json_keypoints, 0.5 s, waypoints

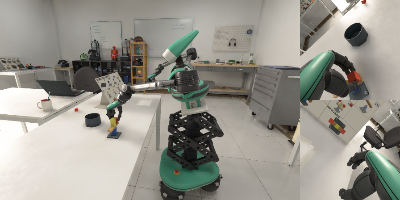R 400 -403 131, 0 -1 -100, 100 0 0, 60, tips 15 9 124, 24 84 125, 6 85 125, -10 40 66, -21 39 59. L 484 373 95, -1 -1 -100, -100 3 1, 19, tips 14 -28 124, 24 -62 125, 6 -62 126, -10 -43 56, -22 -42 51. Base. Camera 126 1159 497, 17 -93 -32, -98 -18 0
{"right": {"points": [399.8, -401.6, 251.1, 360.1, -403.0, 131.1, 440.0, -403.1, 131.2], "thumb": [15.2, 9.5, 124.4], "index": [24.1, 84.2, 125.0], "middle": [5.8, 84.6, 125.5], "ring": [-9.7, 40.1, 65.7], "little": [-21.0, 38.6, 59.2]}, "left": {"points": [485.3, 373.8, 214.7, 464.3, 373.4, 94.9, 503.8, 372.3, 94.5], "thumb": [14.5, -27.9, 124.3], "index": [24.3, -62.5, 125.3], "middle": [6.4, -62.3, 125.7], "ring": [-10.4, -43.1, 55.6], "little": [-22.0, -41.6, 50.9]}, "base": [0.0, 0.0, 0.000]}

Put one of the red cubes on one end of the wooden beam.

{"right": {"points": [399.8, -401.8, 251.0, 359.9, -403.2, 130.9, 440.2, -403.3, 131.1], "thumb": [15.2, 9.6, 124.4], "index": [24.1, 84.3, 125.0], "middle": [5.8, 84.8, 125.5], "ring": [-9.7, 40.1, 65.8], "little": [-20.9, 39.0, 58.4]}, "left": {"points": [485.7, 375.6, 208.6, 472.1, 374.9, 88.7, 496.7, 374.3, 88.5], "thumb": [15.1, -39.9, 121.3], "index": [23.4, -57.0, 123.7], "middle": [5.6, -56.4, 123.6], "ring": [-10.6, -43.4, 55.3], "little": [-21.5, -41.6, 50.8]}, "base": [0.0, -0.1, 0.000]}
